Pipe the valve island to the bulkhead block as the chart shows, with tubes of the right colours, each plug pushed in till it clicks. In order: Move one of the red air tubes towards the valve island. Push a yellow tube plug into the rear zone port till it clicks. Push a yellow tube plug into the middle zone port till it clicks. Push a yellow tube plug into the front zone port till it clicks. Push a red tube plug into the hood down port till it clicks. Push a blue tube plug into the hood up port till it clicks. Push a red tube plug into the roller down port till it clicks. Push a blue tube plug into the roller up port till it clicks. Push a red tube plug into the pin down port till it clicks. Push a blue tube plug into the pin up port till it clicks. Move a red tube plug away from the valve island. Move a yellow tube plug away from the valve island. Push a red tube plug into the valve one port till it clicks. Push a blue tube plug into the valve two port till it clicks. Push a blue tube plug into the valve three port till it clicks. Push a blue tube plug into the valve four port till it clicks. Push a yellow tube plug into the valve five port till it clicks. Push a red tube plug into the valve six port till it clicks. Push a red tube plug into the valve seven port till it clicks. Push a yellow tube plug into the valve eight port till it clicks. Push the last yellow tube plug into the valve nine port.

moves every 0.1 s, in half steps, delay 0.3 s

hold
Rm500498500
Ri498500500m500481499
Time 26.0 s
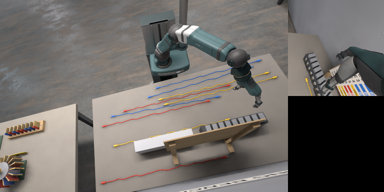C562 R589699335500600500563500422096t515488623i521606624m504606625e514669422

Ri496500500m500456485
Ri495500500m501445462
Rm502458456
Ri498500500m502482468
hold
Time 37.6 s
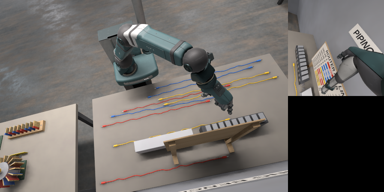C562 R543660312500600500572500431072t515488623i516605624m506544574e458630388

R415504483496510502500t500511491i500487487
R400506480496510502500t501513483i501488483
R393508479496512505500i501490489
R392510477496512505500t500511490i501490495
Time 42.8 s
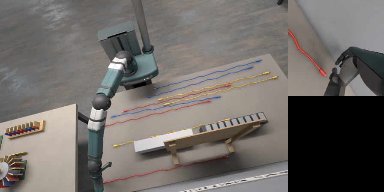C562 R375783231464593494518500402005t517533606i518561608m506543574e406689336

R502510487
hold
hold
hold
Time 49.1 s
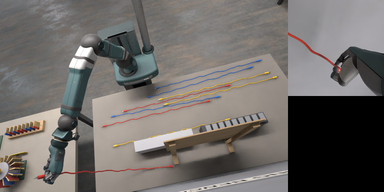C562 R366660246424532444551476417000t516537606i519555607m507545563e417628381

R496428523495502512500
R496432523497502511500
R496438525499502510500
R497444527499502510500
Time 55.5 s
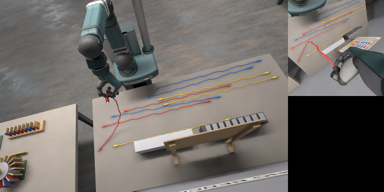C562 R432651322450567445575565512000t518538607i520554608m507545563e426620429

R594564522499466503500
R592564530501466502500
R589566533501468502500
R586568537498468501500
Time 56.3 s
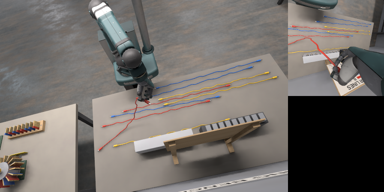C562 R469678327479565427558568544000t518538607i520554608m507545563e422620428

R570564532483474486500
R568560524479478482500
R571562521483478486500
R577566519490476494500
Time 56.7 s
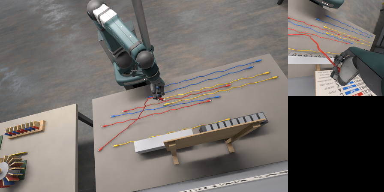C562 R485693335497561421548570553000t518538607i520554608m507545563e420620426

R583572518498476501500
R584574520501476506500
R581576519503478510500
R579576519503478510500
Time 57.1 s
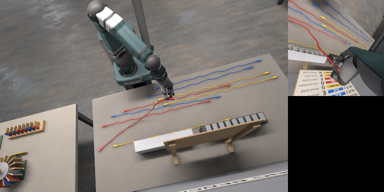C562 R499706338515552416545572552000t517538607i520554608m507545563e423619421

R579578519503478510500
R579576519502480508500
R579578519502480508500
R578580517503482510500
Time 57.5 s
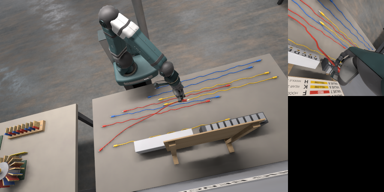C562 R516722342525554420531574560000t517538607i520554608m507545563e439620409

R575582516503482510500
R574582514502482508500
R574580514502482508500
R574580514503484510500
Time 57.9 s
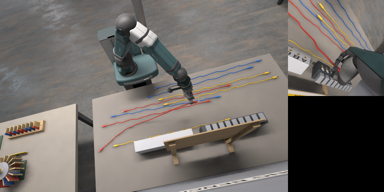C562 R532739344531558425517574565000t517538607i520554608m507545563e458627399

R575578516503484510500
R569568514502486508500
R542540511
hold
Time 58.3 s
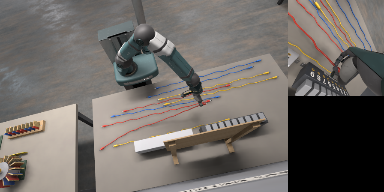C562 R548757347536562430503574567000t518538607i520554608m507545563e477639393

Rt501508495i500493496
Rt501505497i500495498
R503500501500498500500i500496498
Rm500500501
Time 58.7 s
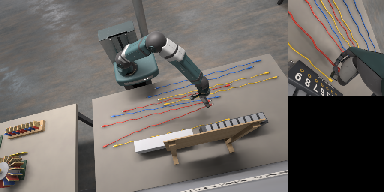C562 R558766349537564433496573568000t518538607i520554608m507545563e486647391

R500500500
R523522504502496504500
R557550508502492508500
R577566512503488510500
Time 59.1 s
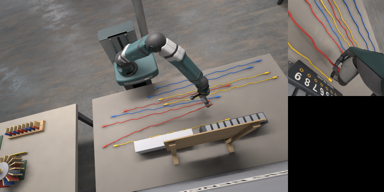C562 R558766349538564433496573568000t517538607i519554608m507545563e486647391

R584568516503488510500
R585562517502488508500t501507497i501495497
R587558516502488508500t501507496i501494497
R582550517502490508500t501508495i501493496m500500499
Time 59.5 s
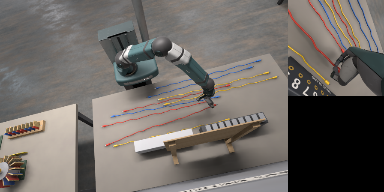C562 R568775351538567436488572569000t517538607i519554608m507545563e495658390

R571540513501492506500t502509495i502492496
R554526511502494504500i502492495
R542518509501496502500
R531512506
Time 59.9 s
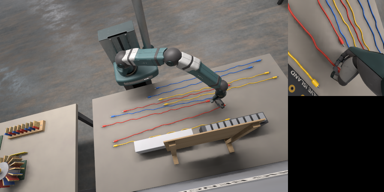C562 R586788354538571441478569569000t517538607i519554608m507545563e506681390

R520508503500498500500t501507496i500494497
R512508500t501508496i500493497
Rt501509495i500493496
Rt501510494i501493495
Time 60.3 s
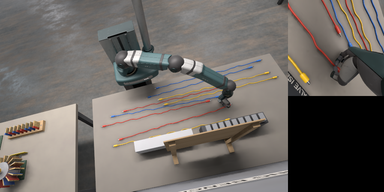C562 R595792356538573443474568569000t518538607i520554608m507545562e509698392

R502506499
hold
hold
Rt501511495i500493496
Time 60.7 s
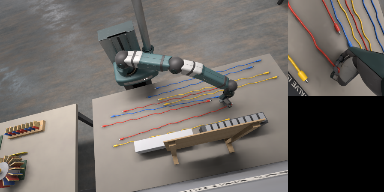C562 R597792357538573443473568569000t517537607i519553608m507545562e510701392

Rt501508496i500495497m500500502
Rt500502498i499501499m500499506
Rt500496499i499507500m500499509
Rt500495500i499509500m499501507
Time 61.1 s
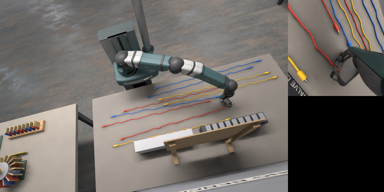C562 R597792357538573443473568569000t518537607i520553607m507545562e510701392

Rt500495501i498510501m499500506
Ri498511503
Rt500499500i497511504m500500502
Ri497512504m500500501
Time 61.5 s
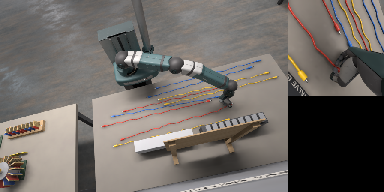C562 R597792356538573443473568569001t518533606i520555605m506544571e510701392

R497502504t500501500i497512504
R493492508500498500500i497512504
R489476513i497511504
R485456515
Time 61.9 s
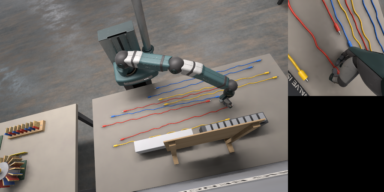C562 R597792356538573443473568569004t518532606i519558605m506544574e510701392

R487430514499498498500i500498500
R489414513i501493499
R494418510i501493498
R496432505
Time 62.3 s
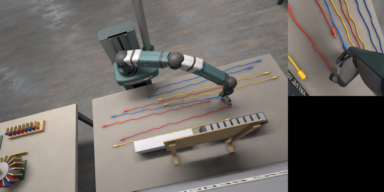C562 R595785360539573443472568568009t517532607i517570610m506544574e509691393

R498450501501500502500i500497499
R500466500
R500482500i500499500
hold
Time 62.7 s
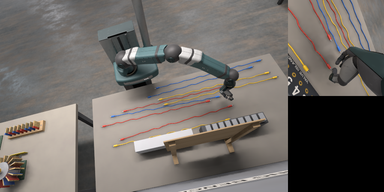C562 R594769361540572444472568568006t518532607i518563608m506544574e506677395

hold
hold
R500494500
R500482500e500482500
R498468501e500466500
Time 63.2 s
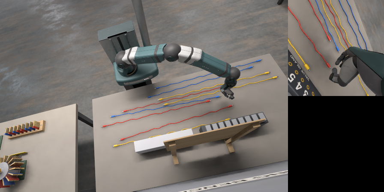C562 R594766361539573444472568568005t517533607i518562608m506544574e505675395

R498456501e500456500
R500448500e498452501
R500446500e498450501
R500452500e498454501
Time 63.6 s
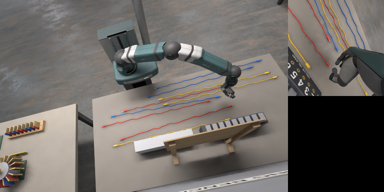C562 R594761362539573444472568568005t517532607i518562608m506544574e505671395

R500454500e500456500
R499456498e500456500
R499456498e500456500
R500456500e500456500
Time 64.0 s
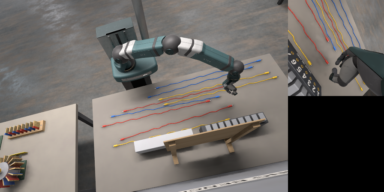C562 R594750362539573444472568568005t517532607i518562608m506544574e505661395

R498460501e500458500
R498470501e502464499
R500484500e502478499
hold
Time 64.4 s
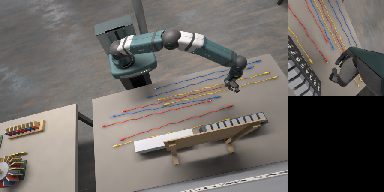C562 R594740361539573444472568568005t517532607i518562608m506544574e505651395

hold
hold
hold
R481502499499504498500
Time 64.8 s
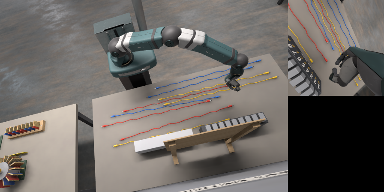C562 R594737362539573444472568568005t517532607i518562608m506544574e505646395

R461504499501510497500
R440506499503518496500
R424510498502522495500
R409512497502526495500
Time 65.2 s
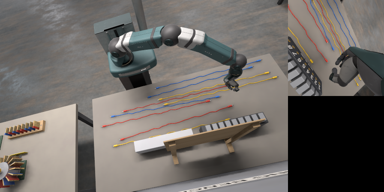C562 R591738361539572443474568568005t517532607i518562608m506544574e505645395

R400514496503530494500
R395514496503532494500
R392514495503532494500
R394514494503534494500
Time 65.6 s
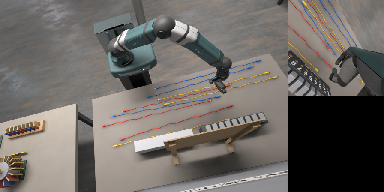C562 R574740361532572438489568573005t517532607i518562608m506544574e498631395

R393514492503536494500
R395514491503536494500
R395514491503536494500
R397514490503536494500
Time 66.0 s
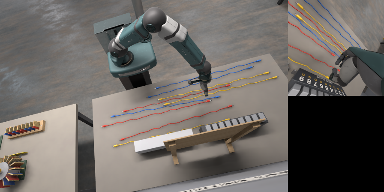C562 R551743359520572433512566574005t517532607i518562608m506544574e488620394

R399514487503536494500
R403512485503536494500
R405512486502538492500
R410510485502538492500
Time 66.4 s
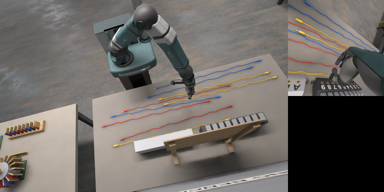C562 R528747358506573432535563570005t518532607i518562608m506544574e480613392

R413510484503536494500
R415510483503536494500
R418510483502536492500
R421508481502538492500
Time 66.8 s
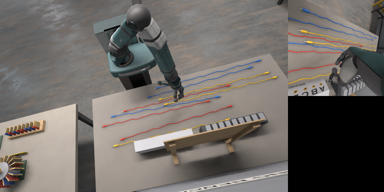C562 R508749355492575434557558558005t518532607i518562608m506544574e474610388

R426508477503538494500
R436508467502536495500
R445506457501536493500
R447506454501538493500
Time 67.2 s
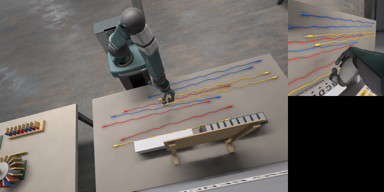C562 R490751352478577440574553541005t518532607i518562608m506544574e468608383

R445506455501538493500
R442506457501536493500
R438506458499536494500
R438504461499536494500
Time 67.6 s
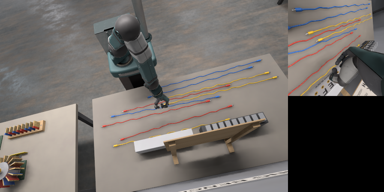C562 R478753344467579448585549519005t518532607i518562608m506544574e463609376

R434504463499536494500
R432504467499538494500
R429504470499538494500
R428504473499536494500
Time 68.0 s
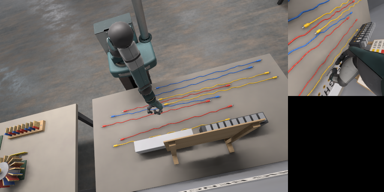C562 R466754337458581459590544495005t518532607i518562608m506544574e456610370

R427506476499536494500
R427506479499536494500
R426506481499538494500
R425508484496538493500
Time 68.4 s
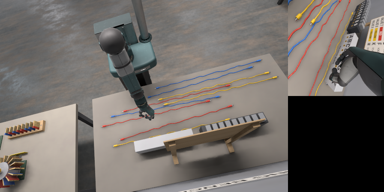C562 R451755331452583471587540470005t518532607i518562608m506544574e448611364

R425508488496536493500
R424508494497536495500
R423508497497536495500
R423510501496536493500
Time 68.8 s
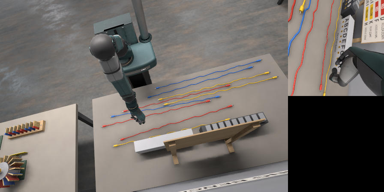C562 R436757328451585483577534447005t518532607i518562608m506544574e438613360

R424510503494538494500
R424512507496538493500
R424512512497536495500
R425512514495536496500
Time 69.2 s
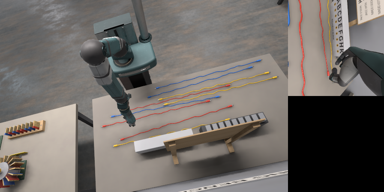C562 R421759328452588495561529427005t518532607i518562608m506544574e428615357

R427512517494536494500
R427514522494536494500
R433512523495534496500
R457508517496522497500
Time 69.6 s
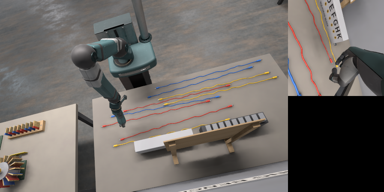C562 R406762331457590505540524412005t518532607i518562608m506544574e416618355

R481502508
hold
hold
hold
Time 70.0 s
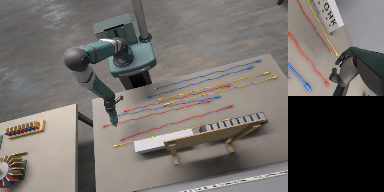C562 R395764335461592510522520405005t518532607i518562608m506544574e406621355

hold
R473506513496514497500
R446514527495530496500
R436518537494536494500
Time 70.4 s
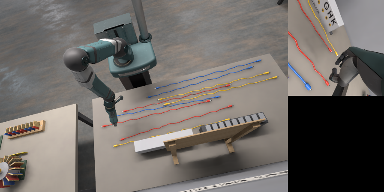C562 R395764335461591510522520405005t518532607i518562608m506544574e406621356

R437516539493538495500
R442516541493538495500
R443518545493536495500
R445518549492536498500
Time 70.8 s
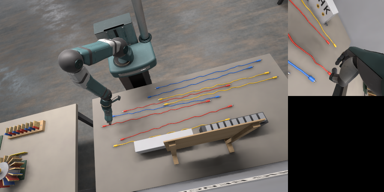C562 R385767341467593515502516401005t518532607i518562608m506544574e398623357

R445518549492536498500
R442520543492536498500
R436520537492536498500
R432520535492536498500
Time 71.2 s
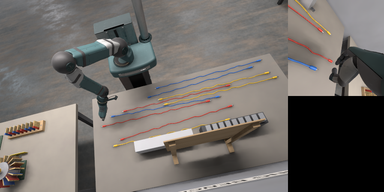C562 R374771350475595517476511404005t518532607i518562608m506544574e385628360

R429520537491538496500
R430522538490538499500
R433522539490534499500
R440518535493530499500
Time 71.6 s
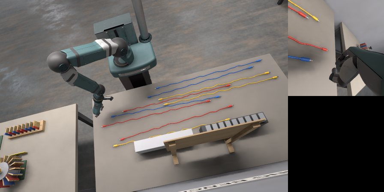C562 R361775358482597517451506413005t518532607i518562608m506544574e373634366

R450516530493524499500
R466512521496516500500
R478508514498510501500
R487502509498506501500
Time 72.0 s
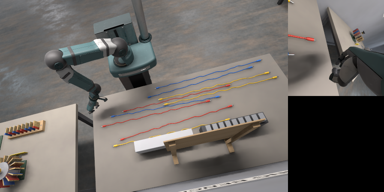C562 R348780365488598514431502428005t518532607i518562608m506544574e364639375

hold
hold
hold
hold
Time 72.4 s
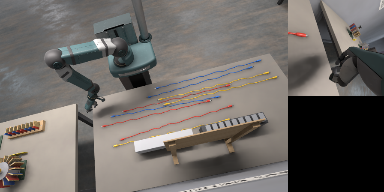C562 R344781367489599513426500433005t518532607i518562608m506544574e360641378

B497500504
B493500512
B488500521
B483500530
R502500499 B478499538
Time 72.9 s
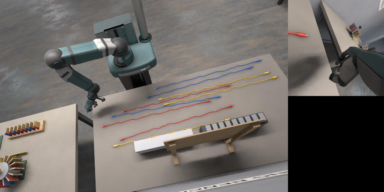C562 R344781367488599513427500432005t518532607i518562608m506544574e360641378

B473499546
B469499552
B465498558
B462498565
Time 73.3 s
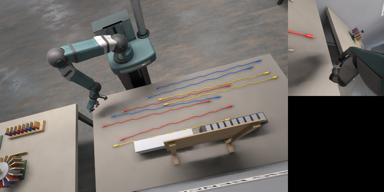C562 R349781367487599511434500425005t518532607i518562608m506544574e363641380

B459497569
B456497574
R502500499 B454497578
B453496579
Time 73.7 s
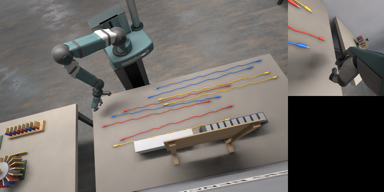C562 R357781370485599509448500415005t518532607i518562608m506544574e369641384

B451496582
B450496582
B451496582
B452496581
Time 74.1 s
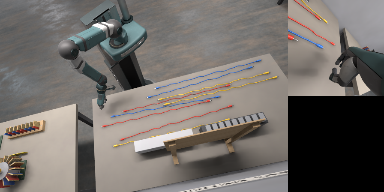C562 R368781374484599505470500405005t518532607i518562608m506544574e375641391

B453496579
B454496577
B455497573
B458497568
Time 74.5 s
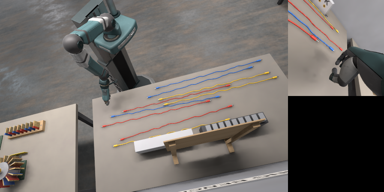C562 R376781382483599501494500400005t518532607i518562608m506544574e380641400

B462497565
B466497559
B469498550
R499500498 B473498542
